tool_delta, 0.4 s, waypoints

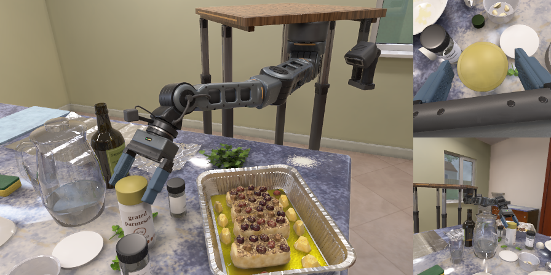R -171 374 544, -45 69 -58, -80 -1 61, 94. Camera 528, -2 43 90, 100 4 0

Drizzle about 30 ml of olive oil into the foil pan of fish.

R500500504500500500500
